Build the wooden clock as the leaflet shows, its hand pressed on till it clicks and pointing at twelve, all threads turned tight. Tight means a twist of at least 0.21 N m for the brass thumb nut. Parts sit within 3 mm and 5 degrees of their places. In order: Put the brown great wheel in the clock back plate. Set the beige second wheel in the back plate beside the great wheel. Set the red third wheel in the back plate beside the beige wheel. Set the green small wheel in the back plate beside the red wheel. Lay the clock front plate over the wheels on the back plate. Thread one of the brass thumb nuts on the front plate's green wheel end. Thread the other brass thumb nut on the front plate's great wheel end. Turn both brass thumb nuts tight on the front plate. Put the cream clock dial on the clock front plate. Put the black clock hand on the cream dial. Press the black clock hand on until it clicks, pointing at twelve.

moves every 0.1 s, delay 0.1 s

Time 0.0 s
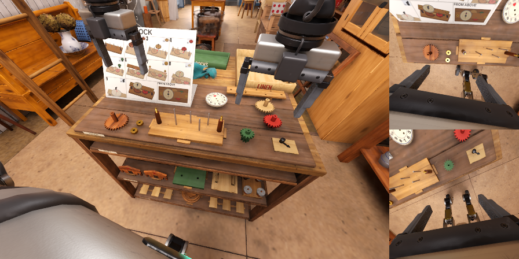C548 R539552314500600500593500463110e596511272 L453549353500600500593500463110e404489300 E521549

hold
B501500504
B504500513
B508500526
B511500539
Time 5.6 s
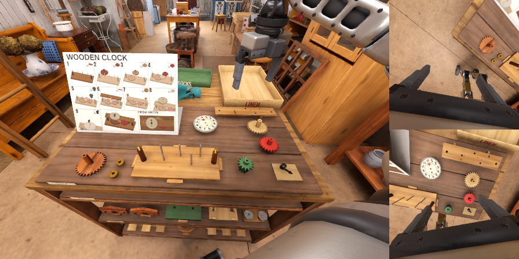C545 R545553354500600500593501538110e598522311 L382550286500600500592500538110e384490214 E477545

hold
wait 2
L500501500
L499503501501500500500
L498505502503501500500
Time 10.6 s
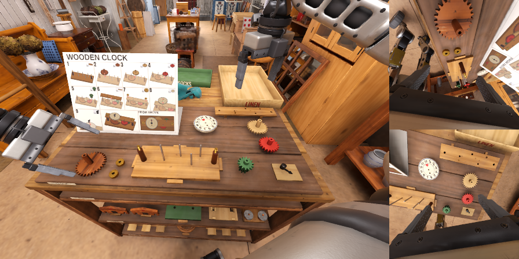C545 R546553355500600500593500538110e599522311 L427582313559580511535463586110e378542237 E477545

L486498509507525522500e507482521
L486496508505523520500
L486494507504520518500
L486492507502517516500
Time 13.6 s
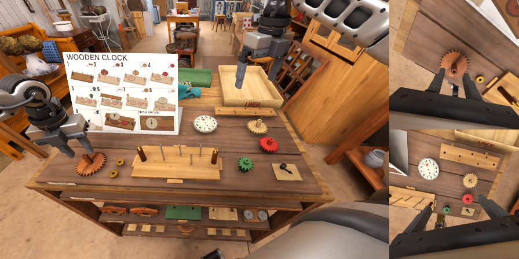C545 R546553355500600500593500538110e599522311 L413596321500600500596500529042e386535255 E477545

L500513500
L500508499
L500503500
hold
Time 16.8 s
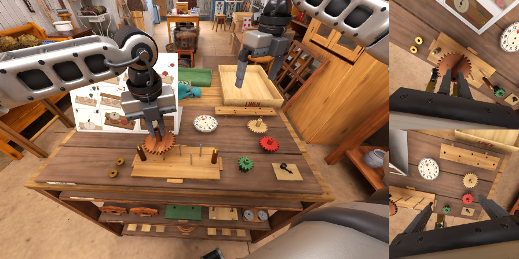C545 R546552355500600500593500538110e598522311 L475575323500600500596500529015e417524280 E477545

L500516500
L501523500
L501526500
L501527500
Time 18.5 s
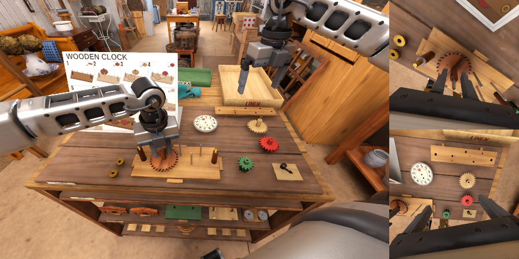C545 R552561357500600500597500524110e602525308 L475598323500600500596500529032e417536280 E477545

R523538509500518500466e510507490 L500473498
R522539509501518500500e508505492 L497465487500499500500
R519539508501518500471 L492464476
R515534505500515500500 L480472470500498500500
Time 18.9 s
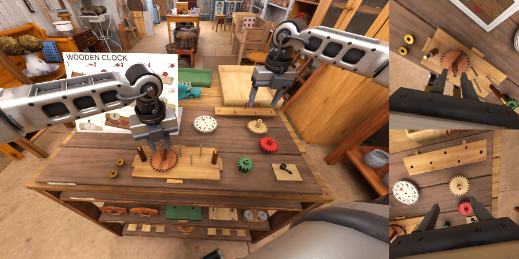C545 R562580361500600500600500496071e606529304 L475588320500600500595500530032e415531279 E477545

R510526504500511500500 L469481469
R504514502500506500500 L461487470499498500500
L457490473
L454492476499499500500
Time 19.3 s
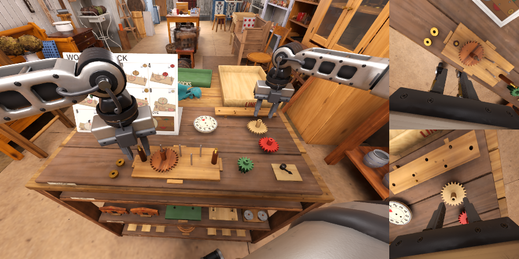C545 R567591363500600500598500478042e607531303 L462578307500600501595500532032e400526270 E477545

R500499500 L453494479500498500500
L453495481
L452495482499499500500
L452496483499498500500
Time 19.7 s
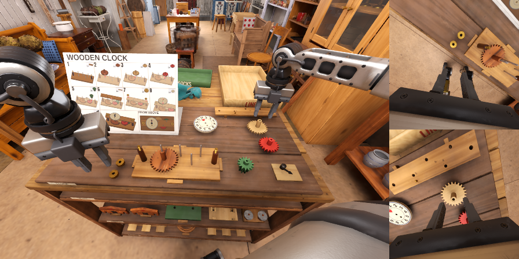C545 R567591363500600500598500478042e607531303 L442575298500600501594499535032e385526253 E477545

L452497484
L451497485500498501500
L451497486
L451497487499498500500
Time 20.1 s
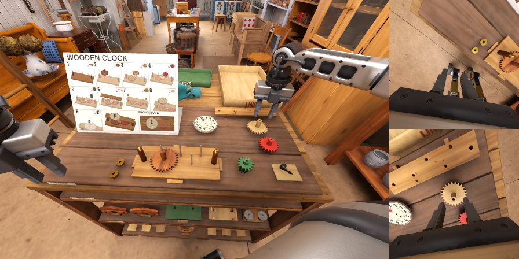C545 R567591363500600500598500478042e607531303 L420574291500600500593499537032e376527234 E477545

L450497487
L450497488500499501500
L450497489500498501500
L451497490
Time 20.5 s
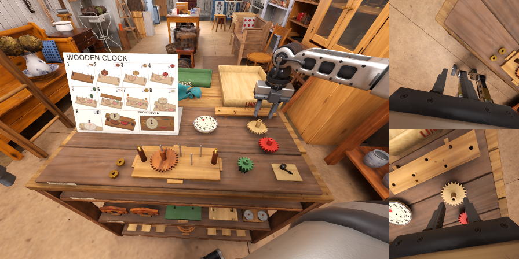C545 R567591363500600500598500478042e607531303 L398572285501600500592500539032e373528218 E477545

L453498490500498500500
L461499492
L472499494
L485499497
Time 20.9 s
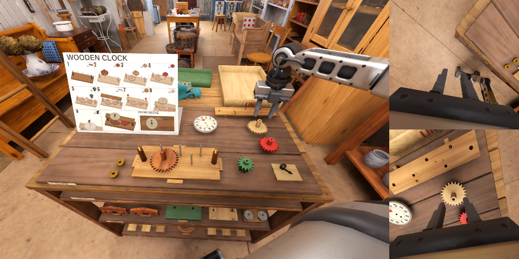C545 R567591363500600500598500478042e607531303 L378571281501600500591499541032e373528210 E477545

hold
L500500501
hold
hold
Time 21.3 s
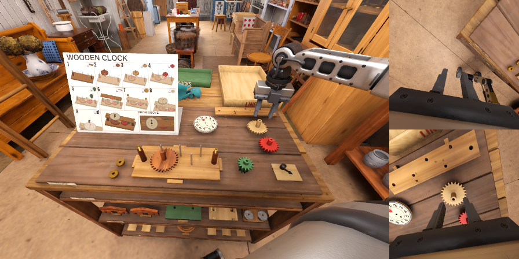C545 R567591363500600500598500478042e607531303 L374571280501600500591500541032e373528209 E477545

hold
hold
L501500501
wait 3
R500505500500508500500
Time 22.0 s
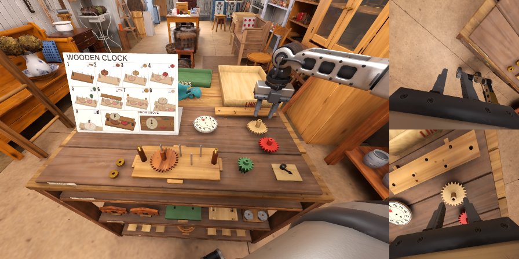C545 R567591363500600500598500478042e607531303 L374571281500600500591500541032e373528209 E477545

R499510500500515500500
R499512500500517500500
R499512500500516500500
R500515500500510500500
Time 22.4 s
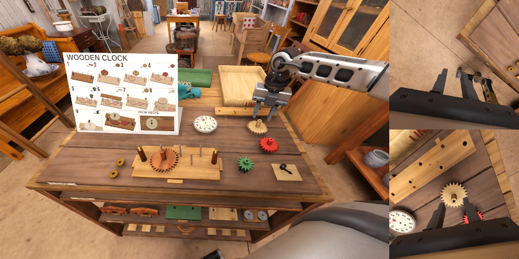C545 R566595363500600500592500461042e607532303 L374571281500600500591500541032e373528209 E477545

R500519500
R500515500
R500508500
R500504500
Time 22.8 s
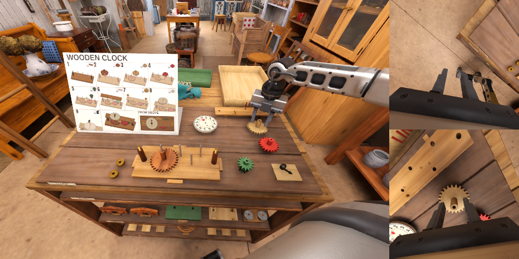C545 R566602363500600500588500453042e606534304 L374571281500600500591500541032e373528209 E477545

hold
hold
R500499500500500500460
R500499500500500500460
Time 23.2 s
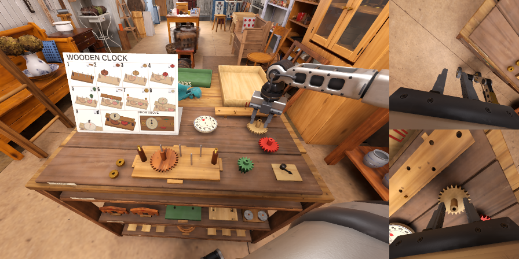C545 R566603363500600500588500453042e606534304 L374571281500600500591500541032e373528209 E477545

R500500500501500500462
hold
R500498500
R497487498
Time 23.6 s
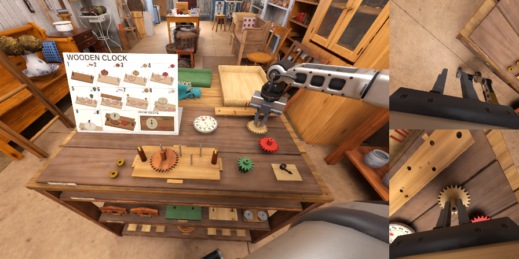C545 R566602363500600501588500453015e606534304 L374571281500600500591500541032e373528209 E477545

R490476496
R477474489
R464477483
R458481480e490494512
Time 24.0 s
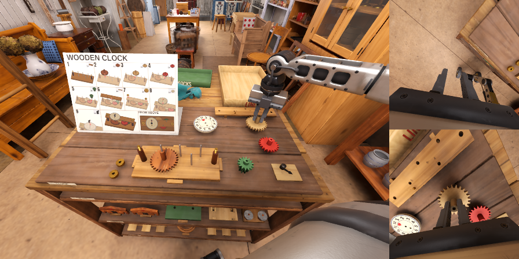C545 R561594360500600501588501453015e606533304 L374571281500600500591500542032e373528209 E477545

R456484480 Le501497500
R455486479499500500500
R454489478
R454490479
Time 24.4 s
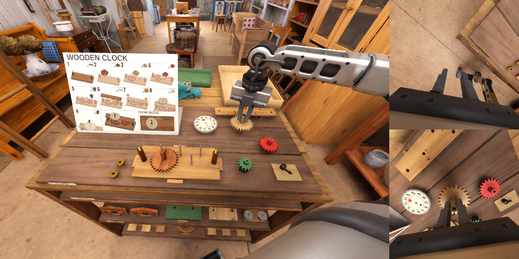C545 R542587351500600500588500453015e601530310 L374571281500600500591500541032e373527209 E477545

R455490479
R455491479
R454492479
R454493478
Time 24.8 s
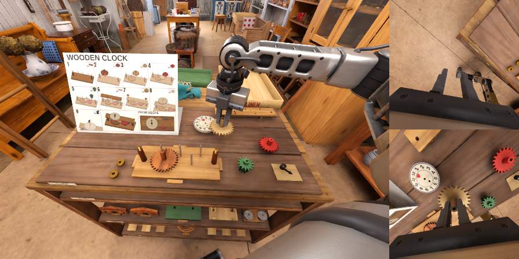C545 R521582342500600500588500453015e589530318 L374571281500600500591500541032e373528209 E477545

R454494478
R454495479
R456496480e459495512 Le500501500
R464499484
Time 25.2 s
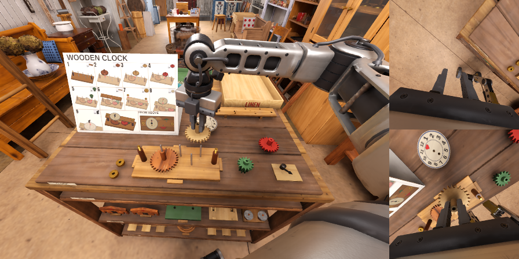C545 R501580333501600500588499453015e572529326 L374571281500600500591500541032e373528209 E477545

R475502488
R487502494
R496501498
hold
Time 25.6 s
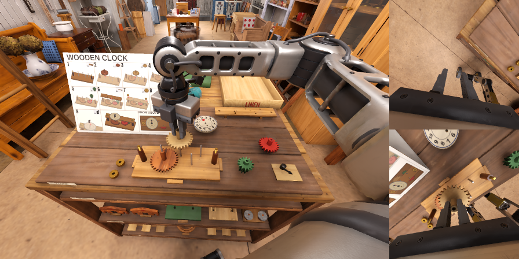C545 R489580327500600500588500453015e561528329 L374571280500600500591500541032e373528209 E477545

hold
R500504500
R500508499
R500509499
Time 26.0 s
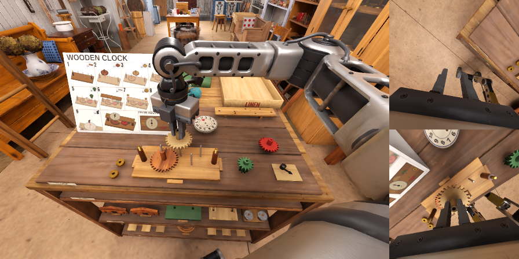C545 R489581327500600500588500453015e561529329 L374571281500600500591500541032e373528209 E477545

R500511500
R500517500
R500522500
R500524500
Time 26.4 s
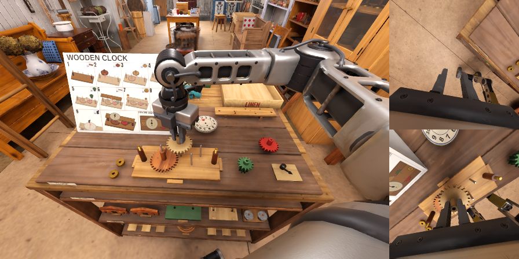C545 R489586327500600500588500453015e561532328 L374571281500600500591500541032e373528209 E477545

R500523500
R500518500
R500511500
R500505500
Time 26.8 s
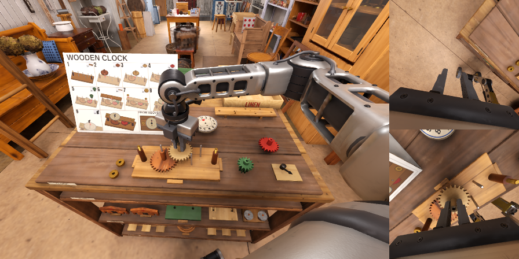C545 R489596327500600500588500453015e561536328 L374571281500600500591500541032e373528209 E477545

hold
hold
R500501500500498500500
R500498500500496500500
R500497500500491500500
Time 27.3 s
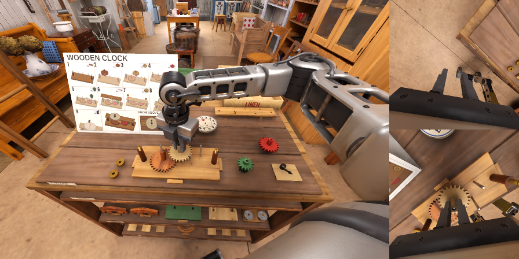C545 R489596327500600500589500454015e561537328 L374571281500600500591500541032e373528209 E477545

R500498500500486500500
R500499500500484500500
R500499500500483500500
R500500500500484500500
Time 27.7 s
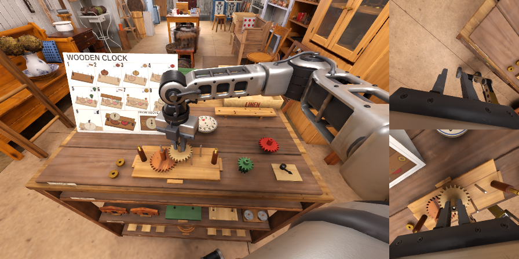C545 R489596327500600500596500472015e561536328 L374571281500600500591500542032e373528209 E477545

R500501500500487500500
R500503500500492500500
R500505500
R500504500
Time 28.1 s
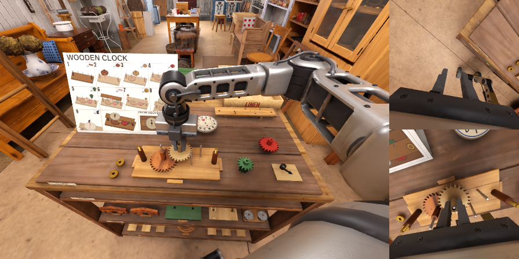C545 R489596327500600500600500491015e561536328 L374571281500600500591500541032e373528209 E477545

hold
hold
R500501500
R500503500
R500503500
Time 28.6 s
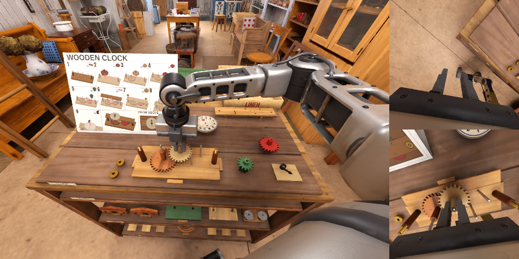C545 R489597327500600500600500491015e561537328 L374571281500600500591500541032e373528209 E477545

R500503500500500500517
hold
hold
hold
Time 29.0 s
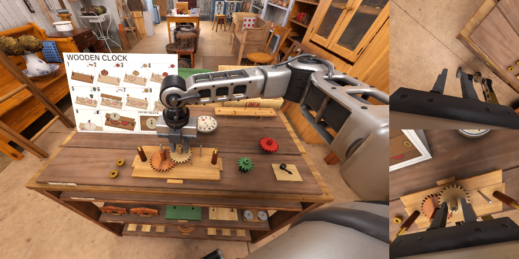C545 R489598327500600500600500491032e561537328 L374571281500600500591500541032e373528209 E477545

R500498500
R500487500
R503475500500501500500
R518472502500503500503
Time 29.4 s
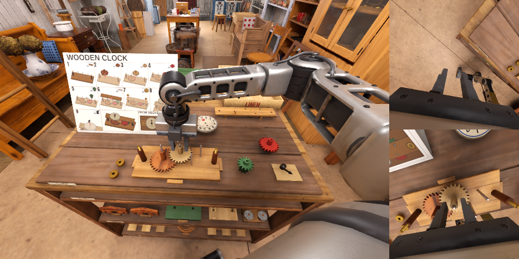C545 R489595327500600500600500491032e561536328 L374571281500600500591500541032e373528209 E477545

R534476504500504500504
R544483506500505500500
R548490507500505499500e545491486
R549495507500505499500 Le501497499
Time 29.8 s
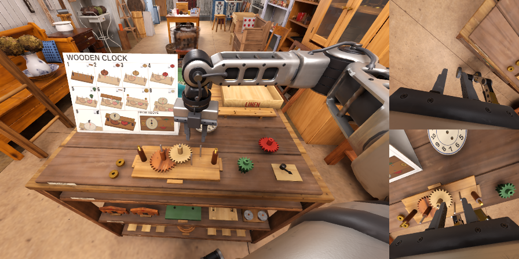C545 R504585329500600500599500484036e574531325 L374571281500600500591500541032e373528209 E477545

R549497506500505500504
R549498506500505500500
R549500506500506499500
R549501507500506499500
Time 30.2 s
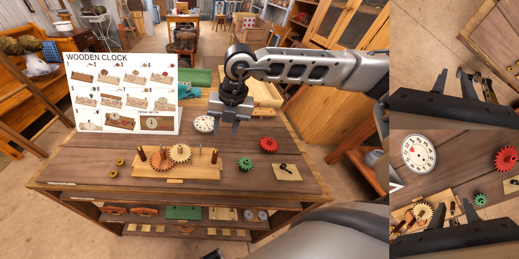C545 R526584331499600500597501476040e594529315 L374571281500600500591500541032e373527209 E477545

R549503507500505500500
R549504506500505500500
R549505506500505499503
R548506507500505499500
